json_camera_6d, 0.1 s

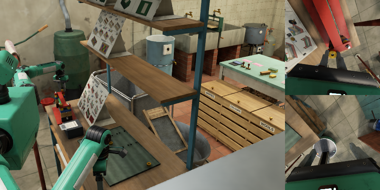R -160 337 1068, 0 90 44, 5 44 -90, 110. L -655 -44 2210, -1 90 44, -99 -7 14, 24. Base. Camera 1957, 0 -90 -44
{"right": {"position": [-0.160, 0.337, 1.068], "rotation": [0.999, -0.020, 0.049, 0.053, 0.437, -0.898], "gripper": 0.110}, "left": {"position": [-0.655, -0.044, 2.210], "rotation": [-0.160, 0.433, -0.887, -0.987, -0.075, 0.142], "gripper": 0.024}, "base": [0.000, 0.000, 0.000]}

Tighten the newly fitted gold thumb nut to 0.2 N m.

{"right": {"position": [-0.160, 0.337, 1.067], "rotation": [0.999, -0.021, 0.048, 0.053, 0.438, -0.897], "gripper": 0.110}, "left": {"position": [-0.655, -0.044, 2.209], "rotation": [-0.130, 0.434, -0.891, -0.992, -0.062, 0.114], "gripper": 0.038}, "base": [0.000, 0.000, 0.000]}
